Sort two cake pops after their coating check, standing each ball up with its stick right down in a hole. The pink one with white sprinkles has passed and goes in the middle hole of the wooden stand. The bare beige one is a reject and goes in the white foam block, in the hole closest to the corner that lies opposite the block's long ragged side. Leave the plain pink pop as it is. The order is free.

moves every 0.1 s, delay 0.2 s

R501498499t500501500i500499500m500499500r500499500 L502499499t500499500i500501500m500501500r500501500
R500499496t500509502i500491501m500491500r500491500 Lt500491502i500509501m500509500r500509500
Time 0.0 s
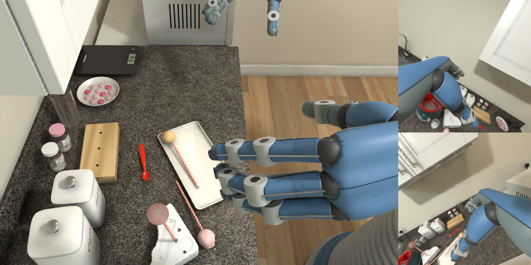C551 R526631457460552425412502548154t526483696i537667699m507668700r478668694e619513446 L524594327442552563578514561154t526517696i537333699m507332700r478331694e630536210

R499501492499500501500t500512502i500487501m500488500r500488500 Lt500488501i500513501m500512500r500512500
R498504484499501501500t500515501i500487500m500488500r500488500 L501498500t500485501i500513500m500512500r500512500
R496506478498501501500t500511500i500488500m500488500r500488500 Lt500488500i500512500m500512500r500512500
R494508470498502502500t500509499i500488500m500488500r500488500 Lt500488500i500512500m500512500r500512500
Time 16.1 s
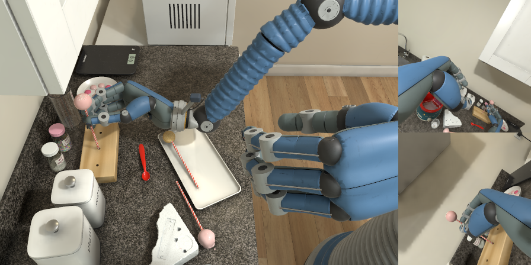C551 R427671407417494445445490583001t527562697i537590699m507588699r478585694e573607436 L524593327442552563578513561046t526461698i537390700m507390700r478388694e631535210

hold
R502499501
hold
R502500501
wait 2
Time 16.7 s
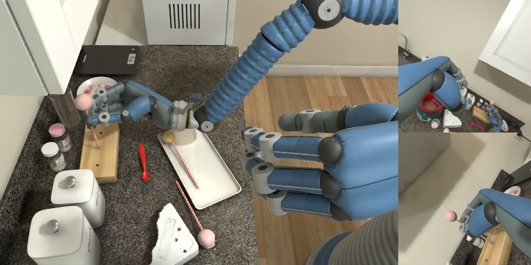C551 R427672407417494444445490583001t527562697i537590699m507588699r478585694e573607436 L524593327442552563578513561046t526461698i537390700m507390700r478388694e631535210

R502499501
R502499501
R502500501
R501501501
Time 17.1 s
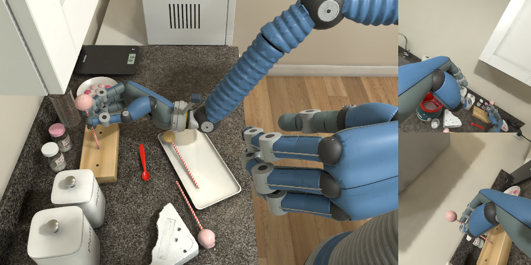C551 R427672407417494444445490583001t527562697i537590699m507588699r478585694e573608436 L524593327442552563578513561046t526461698i537390700m507390700r478388694e631535210

R501503501
R502504501
R502504501
R502504501
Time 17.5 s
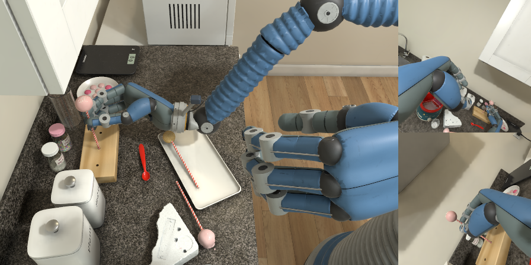C551 R427673407417494444445490583001t527562697i537590699m507588699r478585694e573609435 L524593327442552563578513561046t526461698i537390700m507390700r478388694e631535210

R502505501
R502505501
R502505501
R502504501
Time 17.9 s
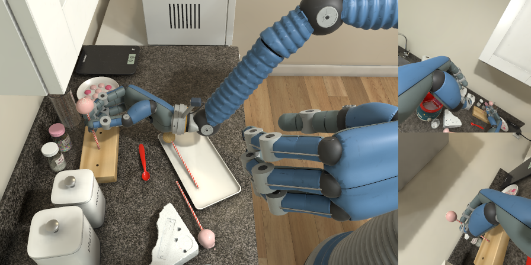C551 R427676407417494444445490583001t527562697i537590699m507588699r478585694e573611435 L524593327442552563578513561046t526461698i537390700m507390700r478388694e631535210

R502504500
R502504500
R502504501
R502502501
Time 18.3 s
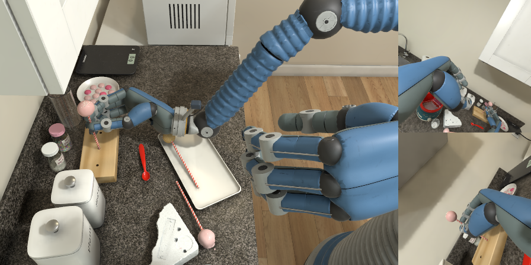C551 R427678407417494444445490583001t527562697i537590699m507588699r478585694e573614435 L524593327442552563578513561046t526461698i537390700m507390700r478388694e631535210

hold
hold
R502498501
hold
hold
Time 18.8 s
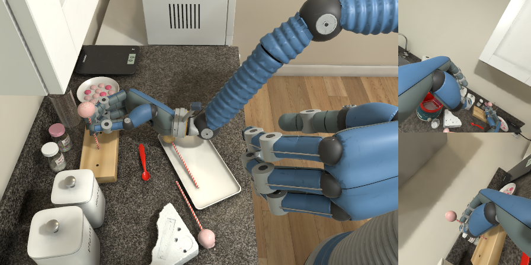C551 R427679407417494444445490583001t528562697i537590699m507588699r478585694e573615434 L524593327442552563578513561046t526461698i537390700m507390700r478388694e631535210

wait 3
Rt500502500i500498500m500499500 L498505507498500499500t500491500i500508500m500508500r500507500
R503498502t500501500i500499500m500499500 L494513514496501498500t500487500i500512500m500513500r500512500
R509498506t500499500i500501500m500501500r500502500 L487525524494501495500t500487500i500513500m500513500r500512500
R516499512501500500500t500497500i500503500m500503500r500503500 L483534532492502494500t501497499i500503499m500501499r500508500
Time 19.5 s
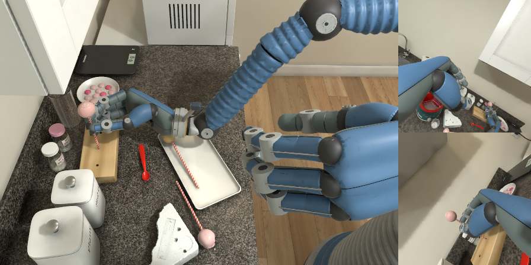C551 R428679407417494444445490583002t527562698i537590699m507588699r478585694e573615434 L524594327442552563578513561042t526459698i537392700m507392700r478390694e630535210

R523498517502499500500t500496500i500504500m500504500r500505500 L479541538490502493500t501488496i500508497m500504498r500506500
R526495519505497501500t500492500i500508500m500508500r500510500 L478544541489502492500t500499500i500502500m500501500
R527489522510494502500t500491500i500507500m500510500r500512500 L477545542489502492500t501489497i500507499m500505499e453499562
R528486524515491502500r500510500 L477546542489502492500t502481494i500511497m500507498e455504563
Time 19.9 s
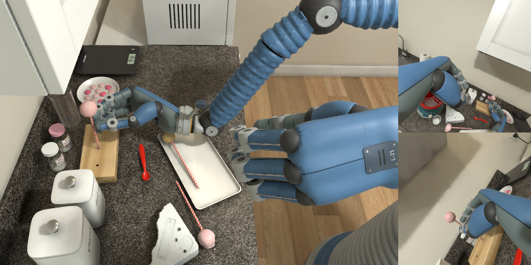C551 R432679410417496445446490583007t527559698i537593700m507591699r478588694e573611437 L518606337448562559581513558018t527446697i537403699m507401699r478403694e620531224

R528483527518489503500t499496500 L477546542489502492500t500502502i500500501m500502501e456508563
R528482528519488503500i500501500 L477546542489503492500t499504502i500498501m500499501e459511565
R527481529519488503500 L477546542489503493500t499507502i500498501m500498501e461515566
R526481530519488502500 L476546541488502493500t499505501i500497501e464520566
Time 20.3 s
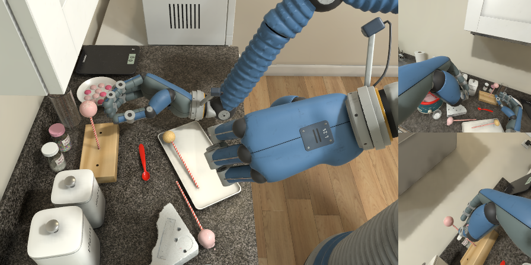C551 R442676418421504439440476576024t527550698i537600700m507601699r478601694e574599445 L509623351457574551583512554000t528434694i537411698m507408698r478405694e605530245

R524481531519488502500 L476547540489502493500i500497501e466526566
R523481532520488503500 L476546540489502493500e468530565
R521480532520488503500 L476547540489502493500e470535564
R520480532520488503500 L476547540489502494500
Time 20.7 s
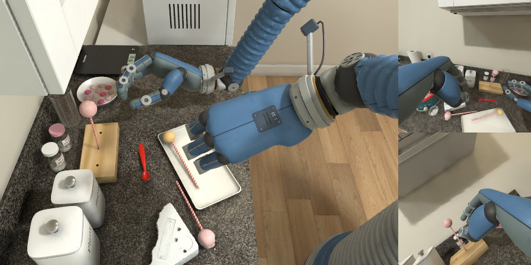C551 R451671428430518431431459560026t526549698i537601700m507601699r478601694e576588452 L501641366467585541586510549011t526443697i537407700m507406699r478405694e594534268

R519480533519489502500 L477548540489502494500
R519480533519489502500 L478548540490503494500
R520480532519489502500 L479548540490503494500
R519480532519489502500 L480549539490502495500
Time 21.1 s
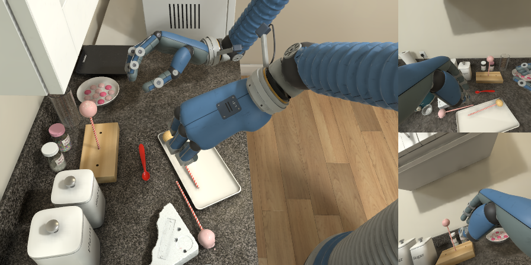C551 R458666440439534428426445538026t526549698i537601700m507601699r478601694e579578457 L493659380478593529589507546012t526444697i537406700m507406699r478405694e585546290

R519481531519489502500 L481549538490502495500
R518481530518489502500 L484548537491502496500
R518481528518489502500 L486546532492502496500
R518482528518490502500 L489545526492502497500
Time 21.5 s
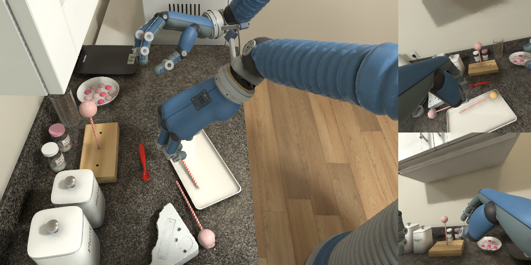C551 R465661452447549431423437514026t526549698i537601700m507601699r478601694e582571459 L486678394490598516591502542012t526444697i537406700m507406699r478405694e579565311

R519481528518490502500 L493539516493502498500
R519481529519490502500 L497531508495502500500
R520480529519489502500 L500519501497501502500
R520480529520489502500 L501508497
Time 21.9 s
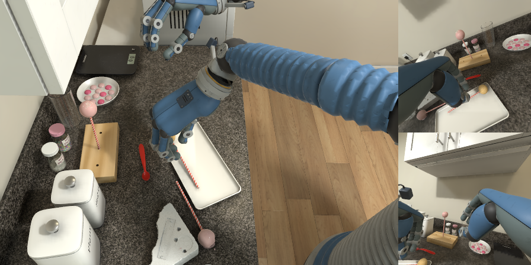C551 R472657463454563437425435491026t526549698i537601700m507601699r478601694e584565461 L482695404500600505592498539012t526444697i537406700m507406699r478405694e580589330

R520481529520489502500
R520482530520489502500
R519483529519489502500
R518484527517490501500
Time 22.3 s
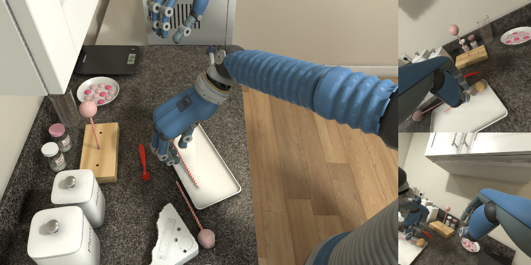C551 R479651475459576449429438466026t526549698i537601700m507601699r478601694e586560461 L481700405499600502592500539012t526444697i537406700m507406699r478405694e581595334

R515486521514492501500e498508504
R512489515511494501500
R508493508
R504495503503498500500
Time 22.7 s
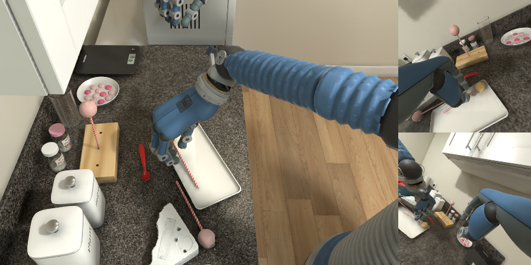C551 R485647485463584461436447445026t526549698i537601700m507601699r478601694e588557462 L481700405498600502592501539012t526444697i537406700m507406699r478405694e581595333

hold
hold
hold
hold
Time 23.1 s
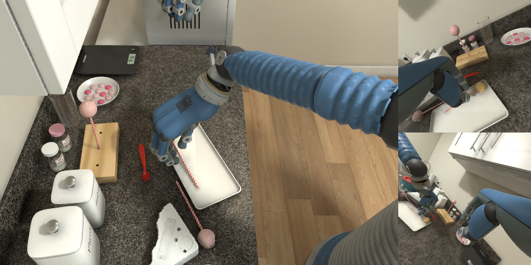C551 R486646488464586465438450440026t526549698i537601700m507601699r478601694e588557461 L481700405498600502592501539012t526444697i537406700m507406699r478405694e581595333

hold
R502498497
R502498496
hold
hold
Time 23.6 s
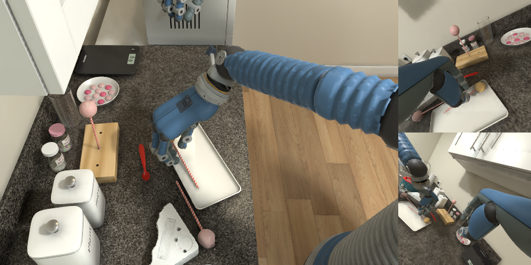C551 R487646488464586465438450440026t526549698i537601700m507601699r478601694e588557461 L481700405498600502592501539012t526444697i537406700m507406699r478405694e581594333

hold
hold
L503500498
L505502498
L506504498501501500500
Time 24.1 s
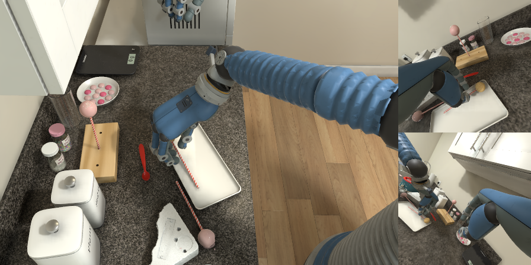C551 R487646488464586465438450440026t526549698i537601700m507601699r478601694e588557461 L481700405498600502592501539012t526444697i537406700m507406699r478405694e581594333

L505504498
L504503498
L503503498
L504504499
